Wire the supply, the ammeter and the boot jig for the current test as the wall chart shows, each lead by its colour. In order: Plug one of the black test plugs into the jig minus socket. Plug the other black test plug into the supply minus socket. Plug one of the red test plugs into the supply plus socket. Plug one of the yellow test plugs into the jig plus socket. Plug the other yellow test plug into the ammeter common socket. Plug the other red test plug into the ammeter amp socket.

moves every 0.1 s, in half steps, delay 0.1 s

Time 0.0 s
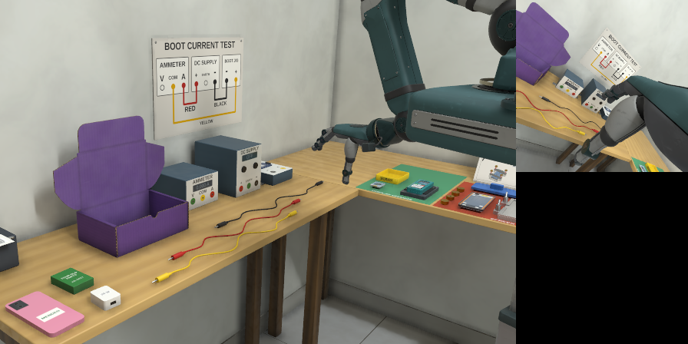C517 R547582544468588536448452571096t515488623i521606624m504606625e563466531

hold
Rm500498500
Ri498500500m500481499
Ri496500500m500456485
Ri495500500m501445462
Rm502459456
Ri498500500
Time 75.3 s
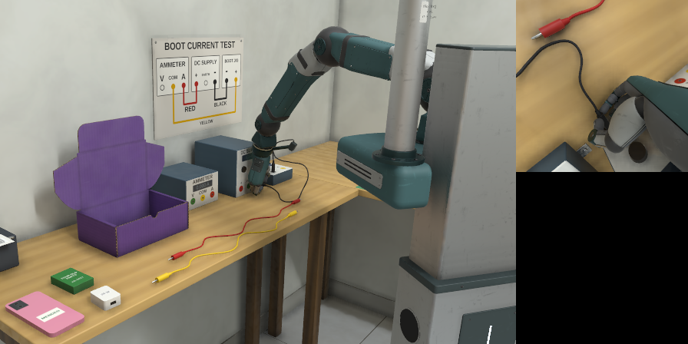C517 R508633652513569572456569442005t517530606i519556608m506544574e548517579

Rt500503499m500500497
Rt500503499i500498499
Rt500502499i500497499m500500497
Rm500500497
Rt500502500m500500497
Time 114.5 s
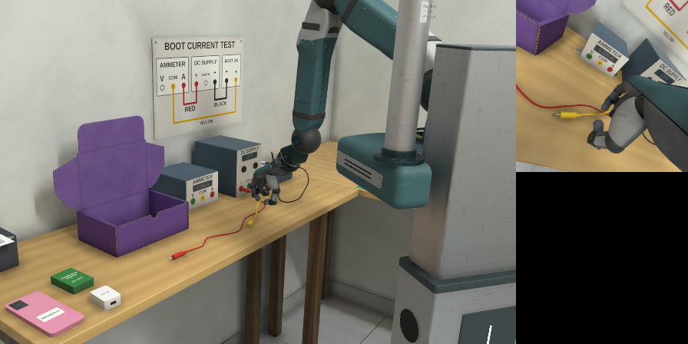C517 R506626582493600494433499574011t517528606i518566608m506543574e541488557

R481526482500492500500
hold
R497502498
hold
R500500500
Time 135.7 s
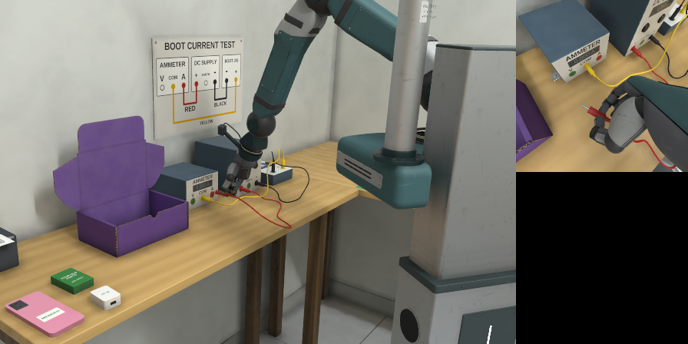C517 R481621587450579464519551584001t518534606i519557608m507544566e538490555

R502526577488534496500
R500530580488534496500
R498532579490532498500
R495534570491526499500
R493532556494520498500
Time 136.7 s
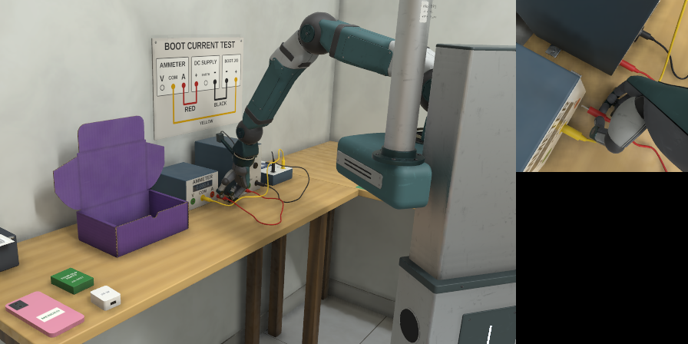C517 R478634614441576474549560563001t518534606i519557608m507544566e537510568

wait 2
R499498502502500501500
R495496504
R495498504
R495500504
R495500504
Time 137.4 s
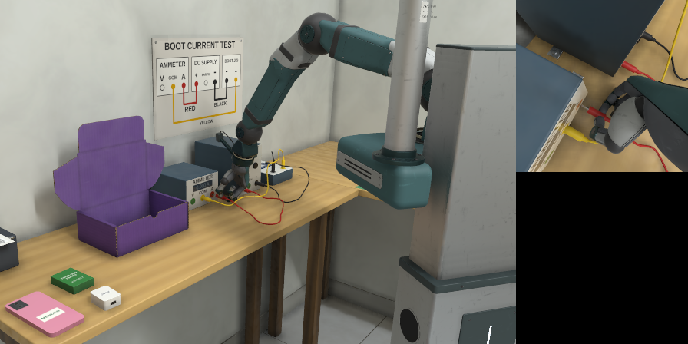C517 R477634615440576475549560564001t518534606i519557608m507544566e537510568

R495500504t500502500i500496498
R495500504
R495500504
hold
hold
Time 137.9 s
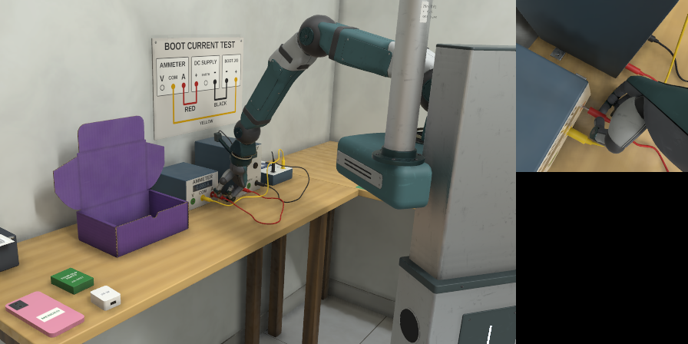C517 R476634616440576475549560564002t517534607i519556608m507544566e537511568

hold
Rt502508496i502492495m500500501
Rt503515492i503486491
Rt503522487i504481486m500500499
Rt503521487m500500497
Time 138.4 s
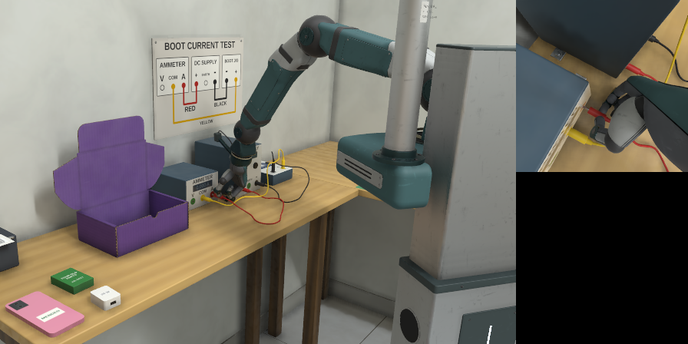C517 R476634616440576475549560564000t518535606i519556607m507544567e537511568

Ri504480485
R496500502t503517490i504483488m500500497
R492498504t502513493i503486491m500501497
R487498508t502511495i502488493
R482500512t502513493i503486491
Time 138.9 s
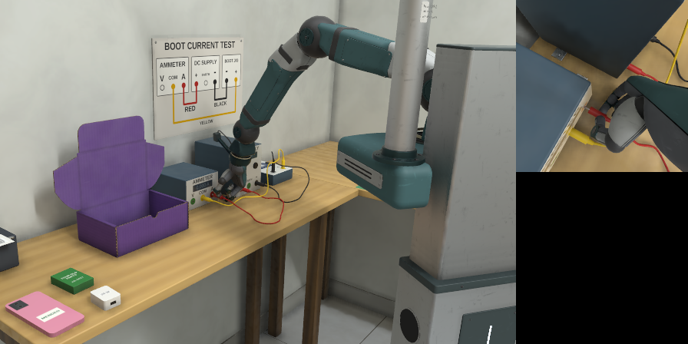C517 R475634616440576474549560563000t517536606i519556608m507545562e537511568

R481500513t503516492i503484489
R480496515502498501500t504518490i503482487m500500501
R478494514t505519489i504480486
R480496511t505521487
R483494510
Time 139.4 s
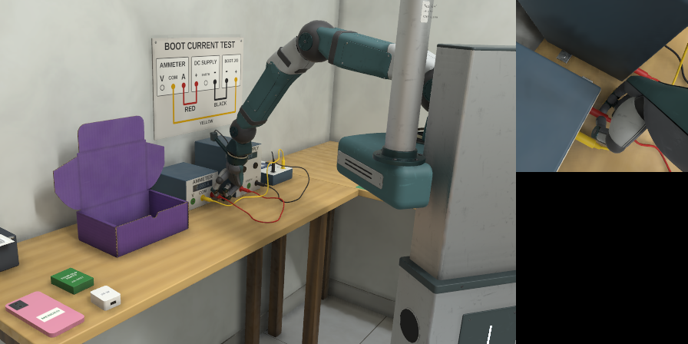C517 R473634618440576474549560564000t516536605i519556608m507545562e536514568

hold
hold
hold
R494498505
R500500500
R503500500
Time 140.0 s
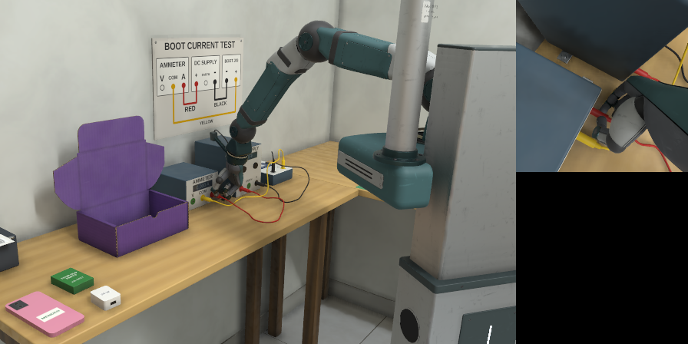C517 R473634618440576474549560564000t516536606i519556608m507545563e536513568

R504500498
R504500498
R504500498t503519488i504481487
Rt503520487
R504500498t503521486i505480485
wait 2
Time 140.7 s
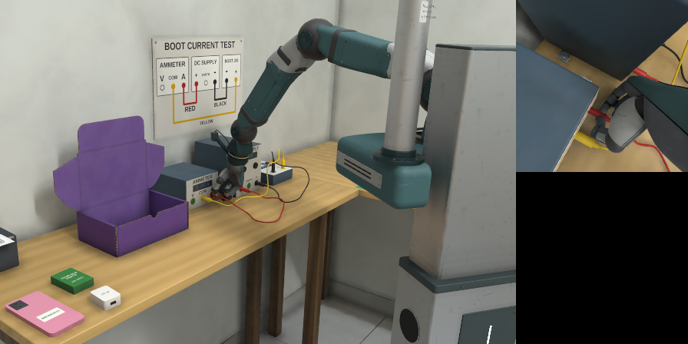C517 R473634618440576474548560564000t517536606i519556608m507545563e537513568

Rt501511494i502489494
Rt501500500i500499500
Rt500498500i500502500
Rt500496501i500504500
Rt499490499i499512499m500499503
Rt497479503i497525499m500499506
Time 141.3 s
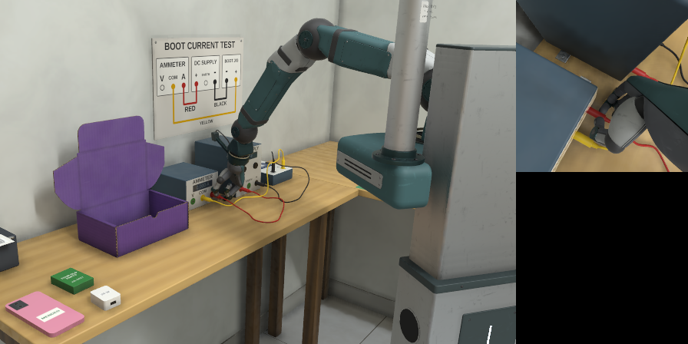C517 R474634617440576474548560564005t517532607i518559608m507545563e537513568

Ri497520502
Rt499489502m499500506
R501504498i498509503m499500506
Ri498509502
Ri498509502
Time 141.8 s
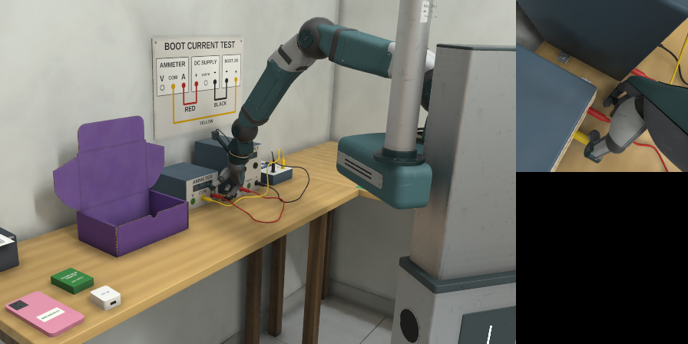C517 R474633618440576475548559565032t515513609i516576610m506544572e537512568

Ri499509501m500500501
R501502498498502499500i499509501
R506490502i499509500
R514474500500504500500i499508500
R523458494500504500500i500501500
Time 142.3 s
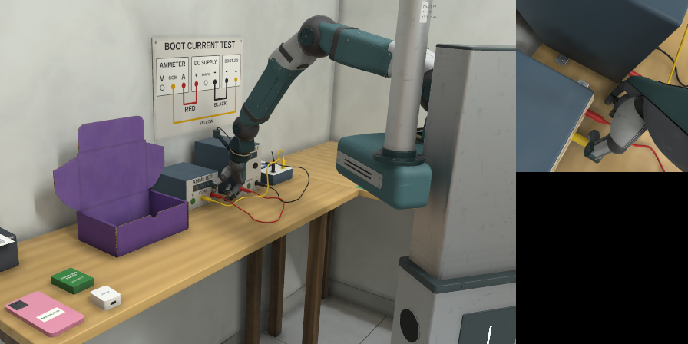C517 R475631619440576475549560564037t515513609i515585611m506544574e537511568

R534446482500500500500i500496500
R544440468503494500500i501494500
R549440458506484499500
R545446456510474500500
R539452459511468498500
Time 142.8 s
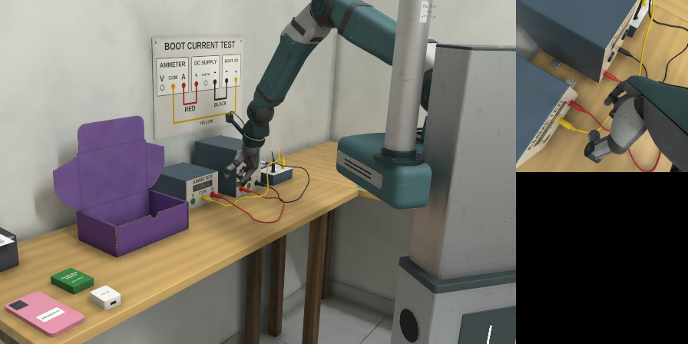C517 R486617612442577474545557569034t515513609i515581611m506544574e543494565

R535458461512466496500
R531460463512468496500
R528460463512470496500
R519458469509472497500
R503460478509476497500
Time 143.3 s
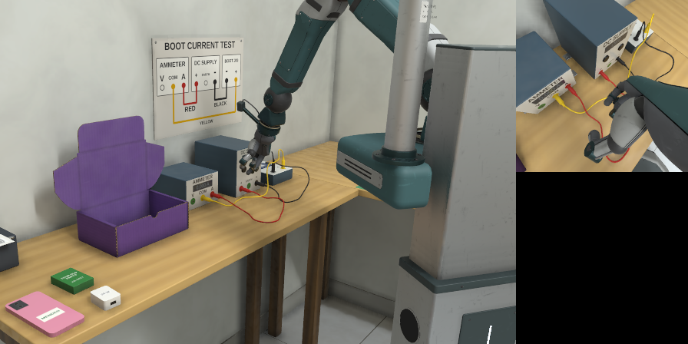C517 R495606602452581468523548585034t515513609i516581611m506544574e550479558

R493466485506484499500
R494470488503490500500
R497476491
R498486496500498500500
hold
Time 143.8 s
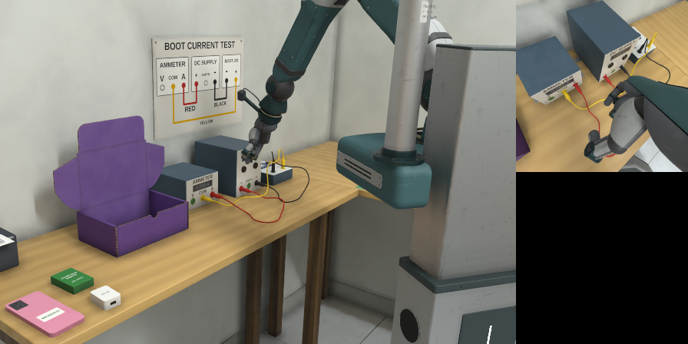C517 R494598598456583466514544589034t515513609i516581611m506544574e554472553

hold
hold
hold
hold
hold
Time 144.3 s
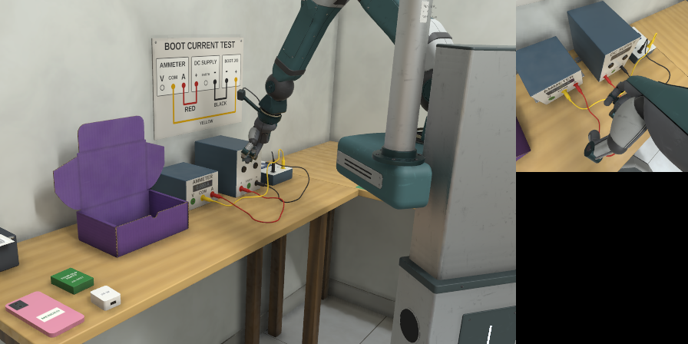C517 R494598598456583466514544589034t515513609i516581611m506544574e554472553

hold
hold
hold
hold
hold
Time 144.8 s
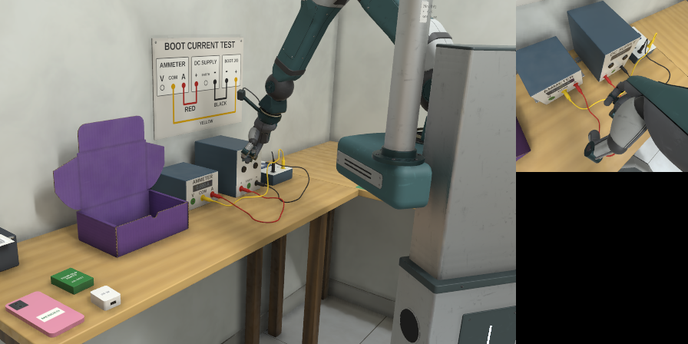C517 R494598598456583466514544589034t515513609i516581611m506544574e554472553

done
